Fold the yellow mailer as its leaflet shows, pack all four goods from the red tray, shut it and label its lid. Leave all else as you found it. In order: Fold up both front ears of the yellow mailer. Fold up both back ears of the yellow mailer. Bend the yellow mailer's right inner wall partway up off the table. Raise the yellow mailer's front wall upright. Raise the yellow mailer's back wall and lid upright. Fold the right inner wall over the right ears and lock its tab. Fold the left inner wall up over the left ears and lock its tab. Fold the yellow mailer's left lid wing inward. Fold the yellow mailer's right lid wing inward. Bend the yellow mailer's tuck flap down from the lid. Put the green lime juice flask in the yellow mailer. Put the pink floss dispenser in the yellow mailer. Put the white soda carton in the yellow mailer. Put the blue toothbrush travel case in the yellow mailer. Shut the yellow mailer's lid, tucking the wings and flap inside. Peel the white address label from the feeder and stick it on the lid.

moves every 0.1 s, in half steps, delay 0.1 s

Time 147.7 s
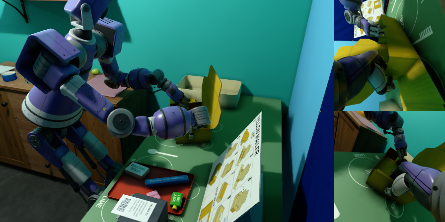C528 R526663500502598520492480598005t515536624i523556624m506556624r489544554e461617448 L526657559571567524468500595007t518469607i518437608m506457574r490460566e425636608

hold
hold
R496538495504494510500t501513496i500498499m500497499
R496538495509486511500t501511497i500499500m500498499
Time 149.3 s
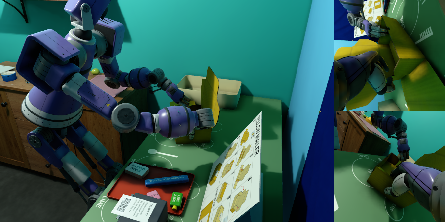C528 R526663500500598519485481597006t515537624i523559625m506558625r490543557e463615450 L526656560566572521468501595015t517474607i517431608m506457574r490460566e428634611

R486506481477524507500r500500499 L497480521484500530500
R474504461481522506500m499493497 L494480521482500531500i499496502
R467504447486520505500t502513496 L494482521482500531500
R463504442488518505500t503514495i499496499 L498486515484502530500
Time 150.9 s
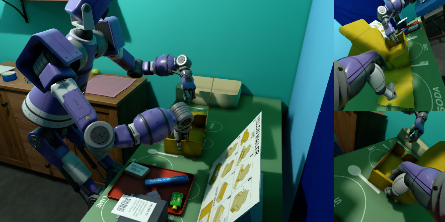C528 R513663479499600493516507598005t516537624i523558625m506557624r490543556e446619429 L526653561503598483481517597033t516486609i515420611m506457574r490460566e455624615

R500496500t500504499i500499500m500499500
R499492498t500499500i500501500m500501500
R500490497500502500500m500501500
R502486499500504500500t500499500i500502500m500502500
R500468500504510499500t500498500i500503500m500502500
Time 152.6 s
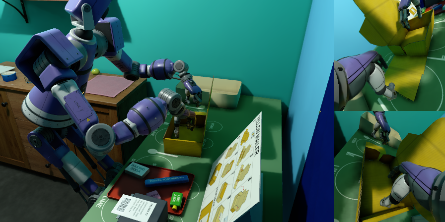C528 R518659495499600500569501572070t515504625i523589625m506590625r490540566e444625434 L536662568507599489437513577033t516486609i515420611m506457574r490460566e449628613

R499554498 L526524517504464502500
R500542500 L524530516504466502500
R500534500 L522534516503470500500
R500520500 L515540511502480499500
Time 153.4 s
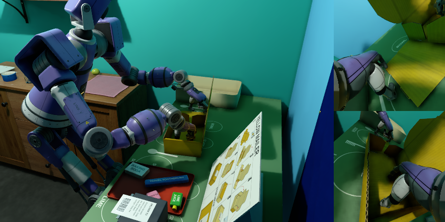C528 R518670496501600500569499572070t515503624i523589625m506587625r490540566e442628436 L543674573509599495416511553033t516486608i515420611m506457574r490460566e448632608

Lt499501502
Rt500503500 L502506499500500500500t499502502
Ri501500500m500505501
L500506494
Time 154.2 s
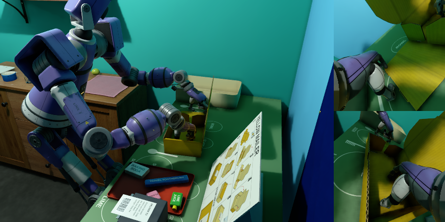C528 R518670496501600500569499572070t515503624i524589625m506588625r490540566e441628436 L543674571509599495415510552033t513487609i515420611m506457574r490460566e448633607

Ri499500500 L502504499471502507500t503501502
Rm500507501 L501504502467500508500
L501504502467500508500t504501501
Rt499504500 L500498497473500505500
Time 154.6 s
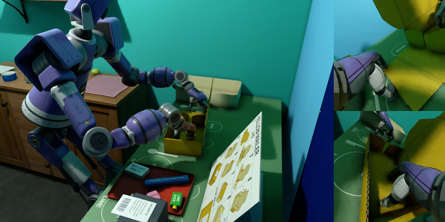C528 R518670495501600500569499572070t515504624i524589625m506588625r490540566e441628436 L543673571505597477415516550033t513487610i515420611m506457574r490460566e449633607

L500490494481500503500t504501501
Rm500508502 L498480491486502502500t505501501
L498470489487504501500t506501500
Rm500509502 L497468481487512498500e506502495
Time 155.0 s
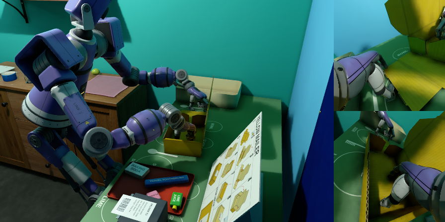C528 R518670495501600500569499572070t515503624i523589625m506588625r490540566e441628436 L543670570503593464415521548034t512487610i515420611m506457574r490460566e449632608

Rt499505501 L495470476488524495500t507500500
Rm500510502 L492474473488530492500t508500500
L492476473488532489500t509500500
L491480471487532488500t509500500
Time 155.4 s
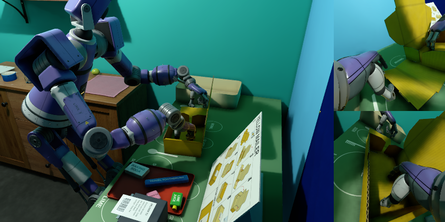C528 R518670495501600500569499572070t515504625i523589625m506588625r490540566e441628436 L541663567500590457426529560034t513487609i515420611m506457574r490460566e453631607

Rt499505500m500510501 L489482470488532486500
Rm500511501 L488484468491530484500t507500501
L488488471493528483500
L488490474494526478500t503501502
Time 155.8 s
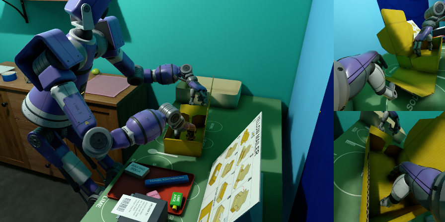C528 R518670495501600500569499572069t515504625i523589625m506589625r490540566e441628436 L539658561499587451445541573033t520486609i515420611m506457574r490460566e456631605

R499520498t499504500 L491484478499524474500t496500500
L490486480500524476500t494500500
Rm499511501 L490488480499526477500
L490490480498530480500
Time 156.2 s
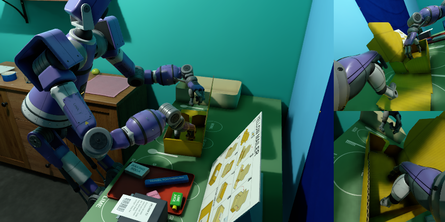C528 R518670495501600500569499572069t515505625i523589625m506589625r490540566e441628436 L537655557506586450468549581033t516487610i515420611m506457574r490460566e457632603

L490494477498530483500
L489496470498524489500
Rm500509501 L491500465496514493500
L497512479499506496500
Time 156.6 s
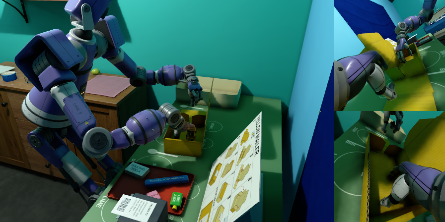C528 R518670495501600500569499572071t515505624i523589625m506591625r490540566e441628436 L534653551506585447490553584033t515487610i515420611m506457574r490460566e460632601

Rm500507501 L500524494503502500500
Rt499504499 L503520500
hold
Rt499504500m500506502
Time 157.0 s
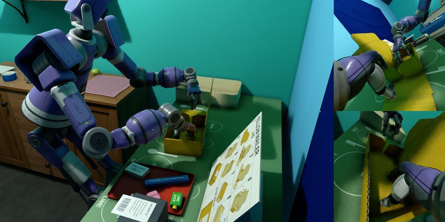C528 R518670495501600500569499572071t515504624i523589625m506592625r490540566e441628436 L534657549506585448492553585033t515487610i515420611m506457574r490460566e460632600

Rm500505502
hold
Rm500505501
Rm500504501
L500500500
hold
Rt499503501m500503502
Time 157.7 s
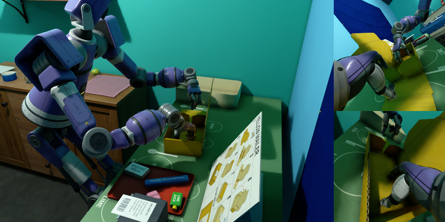C528 R518670495501600501569499572071t515504624i523589625m506591625r490540566e441628436 L533657549506585448491553585033t515487610i515420611m506457574r490460566e460632600

L503502500
hold
Rm501503501 L504486502
L504460505503500500500
L508454525511500501500
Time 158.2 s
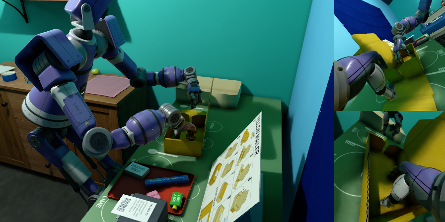C528 R519670495501600500570499572071t515504625i523589625m506591626r490540566e441628436 L534652550506586448491552585033t515487610i515420611m506457574r490460566e461631601

Rm500502501 L515474556524500503500
L520494571531496505500
Rt499502500i500499500m500501500 L520508565529486506500
Rt500505500i500497500m500498500r500500499 L517518546524476506500
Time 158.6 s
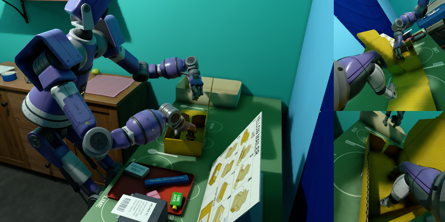C528 R519670496501600500570499572071t515504625i523589625m506590625r490540566e441628436 L537650563505594466486534593033t515487610i515420611m506457574r490460566e463624608

Rt500507500i500496500m500497500r500500497 L514522528515470505500
Ri500498500 L512526516511466506500
Rt500506500r500500497 L509528511510464505500
Rt500504500i500501500r500501497 L509528508508464503500
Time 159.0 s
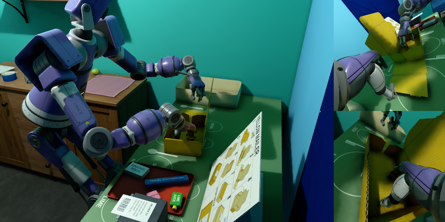C528 R519670496501600500569499572070t515504624i523587625m506590625r490540562e442628436 L539655568507597477462524589034t515487610i515420611m506457574r490460566e458625611

Rr500501499 L509526508507464505500
Rt500503500m500498500 L509526508507464505500
Ri500502500r500500502 L509528508508464503500
Rr500499502 L509530508508462503500
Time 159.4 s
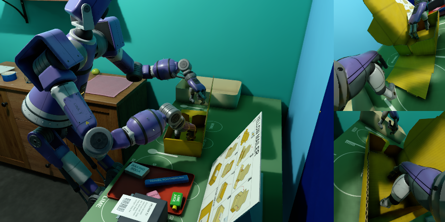C528 R519670496501600500569499572070t515503624i523587625m506590625r490541562e442628436 L541661570509598485438517577034t515487610i515420611m506457574r490460566e453628611

Rt500502500 L509528508508464503500
Rr500500501 L509532508507464505500
Rr500500501 L509536508505466503500
Rm500499501 L508540506505474503500
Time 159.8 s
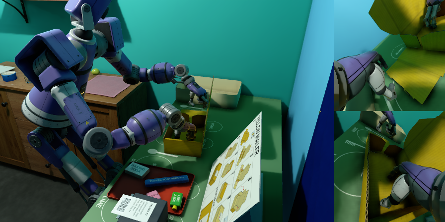C528 R519670496501600500569499572070t515503624i523587625m506590625r490541564e442628436 L543668572509599492420512558034t515487610i515420611m506457574r490460566e449632608

Rr500500501 L505542503504486502500
L501534502
L500518500
hold
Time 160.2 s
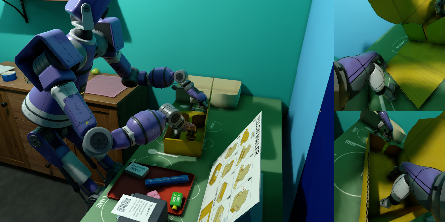C528 R519670496501600500569499572070t515504624i523587625m506591625r490541564e441628436 L543674573509599495416511553033t515486609i515420611m506457574r490460566e448634606

hold
Rr500500501 L500506494500500500500
L498504489
L497502484
L497502484498500501500
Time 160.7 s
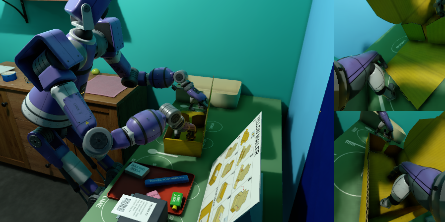C528 R519670496501600500569499572070t515503624i523587625m506590625r490541565e441628436 L543674572509599495416511553033t514486609i515420611m506457574r490460566e448634606

L499502490486500505500
L500500497471502507500
L501500502464500508500t503501500
L501498502466500506500
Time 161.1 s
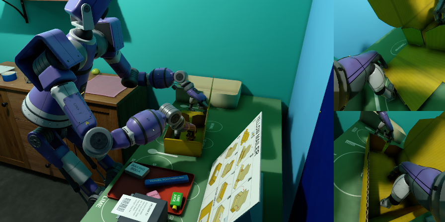C528 R519670496501600500569499572070t515503624i523587625m506590625r490541565e441628436 L543673570506598482416515552033t513486609i515420611m506457574r490460566e448634606

L502494499474500504500t504501500
L502486496484500503500
L500478494487500503500
L499470490489502502500
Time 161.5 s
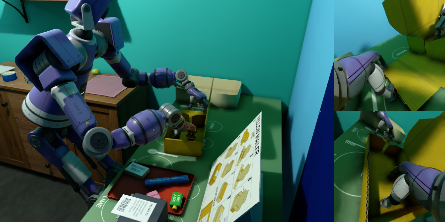C528 R519670496501600500569499572070t515503624i523587625m506590625r490541565e441628436 L542671570503594466415520549034t514487609i515420611m506457574r490460566e449634606

L497468484489512496500t504500501
L496470480488524492500t505500501
L494476478488530492500
L493478477488532489500
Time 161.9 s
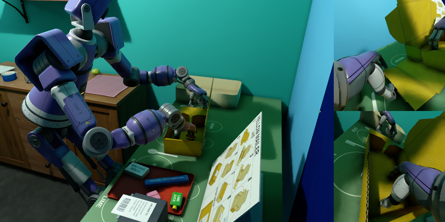C528 R519670496501600500569499572070t515503624i523587625m506590625r490541565e441628436 L542664567501591458422527556034t514487609i515420611m506457574r490460566e452632606

L492478475489532488500
L492480475490530485500
L490482477491530484500t504500500
L490482477494528481500
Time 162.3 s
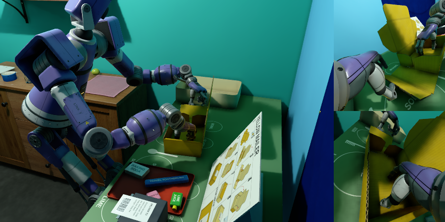C528 R519670496501600500569499572070t515503624i523587625m506590625r490541565e441628436 L540659563499588452440538570034t516487609i515420611m506457574r490460566e456631605

L490484477496526477500t502500500
L489484478499526474500
L489486478500526476500
L489488478499526477500t500499500
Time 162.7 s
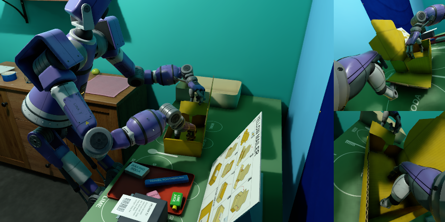C528 R519670496501600500569499572070t515503624i523587625m506590625r490541565e441628436 L537656558504587450463548580034t518487609i515420611m506457574r490460566e457632603

L489490478497528481500t499499500
L490494477498528486500
L489496470498522489500t499499500
L489500467496514493500t499499500
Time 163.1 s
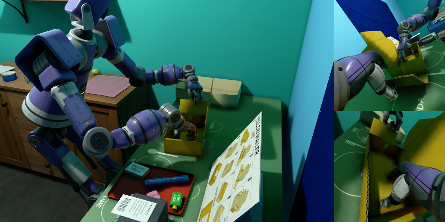C528 R519670496501600500569499572070t515503624i523587625m506590625r490541565e441628436 L535653553506585448486552584034t517487609i515420611m506457574r490460566e460631601

L496512477499508496500
L499524490502502499500
L500522497
L502512499501500502500
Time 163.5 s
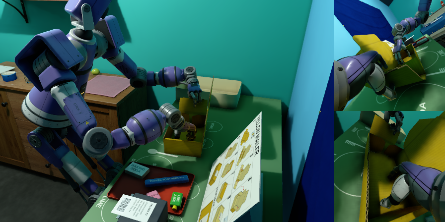C528 R519670496501600500569499572070t515503624i523587625m506590625r490541565e441628436 L533656549506585447492553584034t516487609i515420611m506457574r490460565e460632600

Lr500500501
hold
L501506502t500500501i501502497
L503518524501498502500i502508497
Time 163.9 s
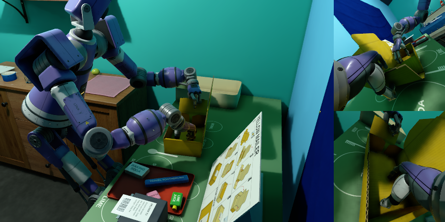C528 R519670496501600500569499572070t515503624i523587625m506590625r490541565e441628436 L534656549506585448492553585034t516487609i515420610m506457574r490460565e460632600

L505534551504498502500i502511498
L506538564504500502500i501510500
L507534563504500502500t500498499i500500499
L505522539t501491496i501503498m500500498r500500498
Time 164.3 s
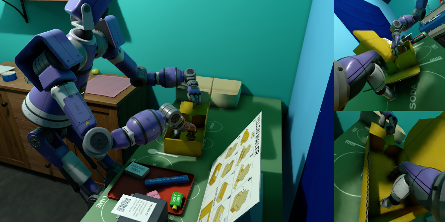C528 R519670496501600500569499572070t515503624i523587625m506590625r490541565e441628436 L534663560505586449492551586028t515487610i517432608m506457574r490460566e462630602

L503510513503500500500t501485494i501508496m500500497r500500497
Lt500501498i500501501m500500501r500500501
L503500500t501501500i500501502r500500502
Lt501497500
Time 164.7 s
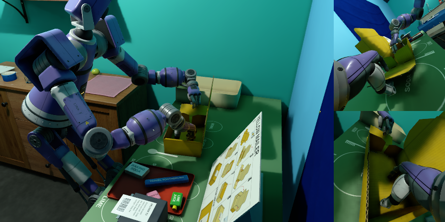C528 R519670496501600500569499572070t515503624i523587625m506590625r490541565e441628436 L535665563505587450492550586019t516479606i518434607m506457573r490460565e462629603

Lt500496500i500504501
Lt500496499i500505500
Lt501495500i501505500
Li501505500
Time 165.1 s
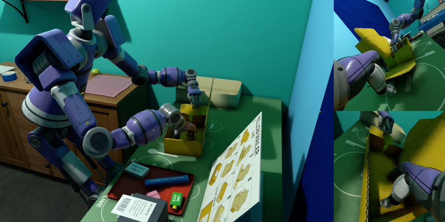C528 R519670496501600500569499572070t515503624i523587625m506590625r490541565e441628436 L535665563505587451492550586013t517475606i518438608m506457575r490460566e462629603

Lt501495500i501505500
Lt500496500i500505500
Lt500496500i500505500
Lt500496500i500505500
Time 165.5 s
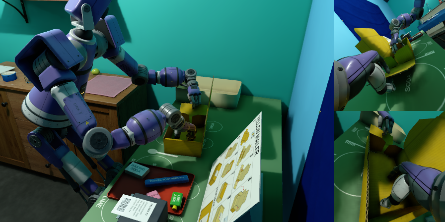C528 R519670496501600500569499572070t515503624i523587625m506590625r490541565e441628436 L535665563505587451491550586004t518470607i519444608m507457575r490460566e462629603

Lt500499499i500502499m500500499
Lt501495497i501505496m500500497r500500498
Lt501489494i502509493r500500497
Lt501487493i502511492m500500497r500500497
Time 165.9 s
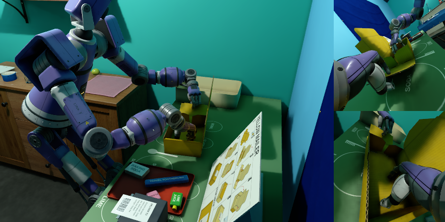C528 R519670496501600500569499572070t515503624i523587625m506590625r490541565e441628436 L535665563505587451492550586000t518467606i519447607m507457573r490460565e462629603

L502500499503500500500t501489494i502511493m500500497r500500497
L499486490513500502500t501487493i501513493m500500497r500500497
L497472479524500503500i501512495m500500497r500500497
L495464470528498502500t502487493m500500497r500499497
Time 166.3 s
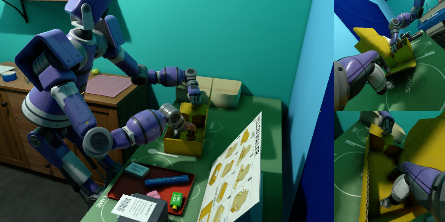C528 R519670496501600500569499572070t515503624i523587625m506590625r490541565e441628436 L534663562504590456491544589000t517465606i520449606m507456569r490460561e461629604

L494460466531498502500
L493460458532500504500m500500497r500499497
L492458451534500505500
L491458447535500507500
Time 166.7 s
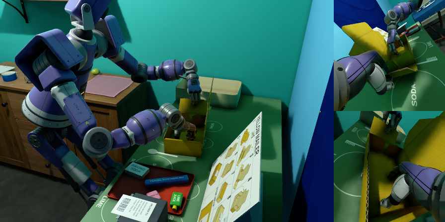C528 R519670496501600500569499572070t515503624i523587625m506590625r490541565e441628436 L532654555503598479491521597000t516466607i520451607m507455567r490459557e464625606

L491462441534500505500t503486491i501508494m500500497r500499499
L490468434532500504500
L487476431528498505500
L489484433525498504500
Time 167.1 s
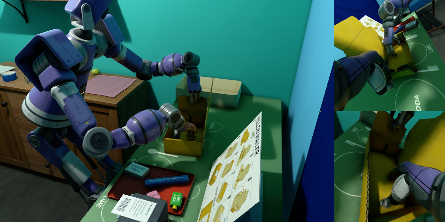C528 R519670496501600500569499572070t515503624i523587625m506590625r490541565e441628436 L530646544501600504490496599000t516466607i520451606m507453566r490458556e473622601

L491492441520500504500
L495496461511500504500
Lt505485490i501507495m500501498r500499500
Li500505497
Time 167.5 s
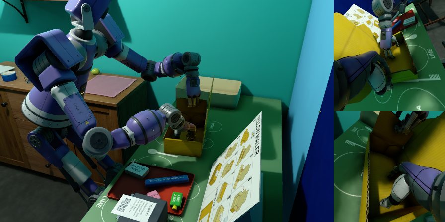C528 R519670496501600500569499572071t515503624i523588625m506590625r490541565e441628436 L527644535500599517491483598000t515467608i521453605m507453566r490457556e478621595

hold
L505498496t504488492i500503498
L508494493493498501500t502496497i500501499m500501500
L510488494487498501500t500501500i500499500m500500501
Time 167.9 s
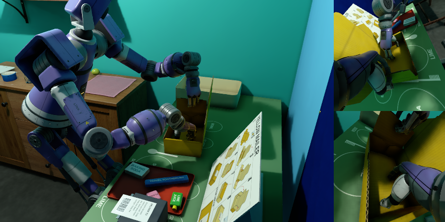C528 R519670496501600500569499572071t515503624i523588625m506590625r490541565e441628436 L528644535500599517491483598000t516467608i520452606m507452565r490456556e478621595

L511474498482492500500t500501499i500499500m500500501e494506500
L511462506477486499500t499502499i499498500
L507466523475486498500t499503500i499498501
L507476544473486497500t500505500i499493501m500501501r500501502
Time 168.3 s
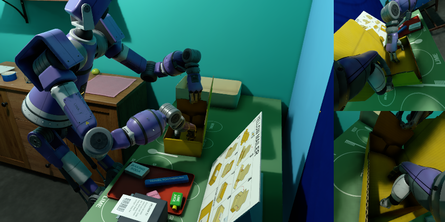C528 R519670495501600500569499572071t515503624i523588625m506590625r490541565e442628436 L530638535500600502484498599003t515469608i520451606m507452566r490456556e475622597

L505494573473486494500t501508500i499487501m500500502r500503505
L505510594476490494500t502503499i499488501m500502504r500503506
L505516594478492496500t502498499i499493501m500504506r500502506
L505516575483494496500t501495499m500503506r500501505
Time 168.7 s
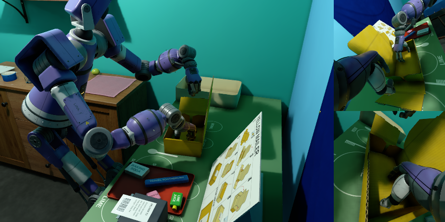C528 R519670496501600500569499572071t515503624i523588625m506590625r490541565e441628436 L531637551505598483476517595014t517475607i518438607m507454569r490459561e463624609

L503510543490496498500t500496499
Lr500500502
L503502500
L502502499
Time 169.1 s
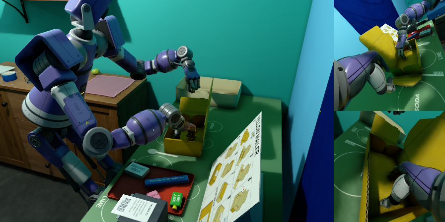C528 R519670495501600500569499572071t515503624i523588625m506590625r490541565e441628436 L531639558507597477474524593009t517470606i518437608m507456574r490460566e459625611

Li500499500
Lt501502504i499495506m499500504
Lt501513514i500483515m499498521
Lt502526517i502469516m498478542
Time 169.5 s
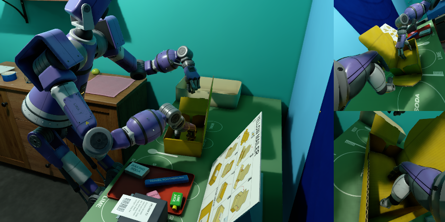C528 R519670496501600500569499572071t515503624i523588625m506590625r490541565e441628436 L531639558507597477474524593016t518474613i517429616m506457582r490460566e459625611

Lt500534512i504467509m500445544
Lt498527504i505481502m501447527
Lt497515499i504494500m502465508
Lt497507498i503496499m501484499
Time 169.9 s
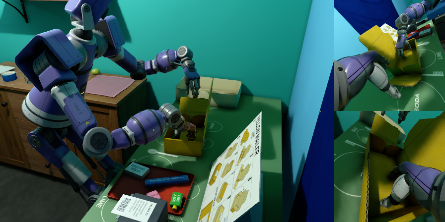C528 R519670496501600500569499572071t515503624i523588625m506590625r490541565e441628436 L531639558507597477474524594095t517509624i522397625m506401626r490460566e459625611

hold
Lm500496499
L501500502t500493501i500504501m500504500
L501500507499504498500t500487501i500510501m500510500
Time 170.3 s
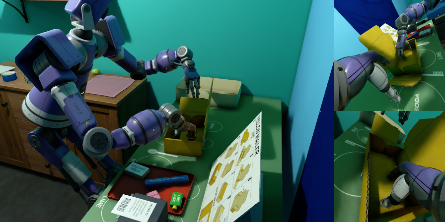C528 R519670496501600500569499572071t515503624i523588625m506590625r490541565e441628436 L531639558507597477474524594096t515510623i524396625m506395625r490460566e459625611

L502498514497506500500t500484501i500512501m500512500
L503496516494506500500t500487500i500511500m500512500
L505494514494506500500t500487500i500511500m500512500
L505494514496508498500t500487500i500511500m500512500
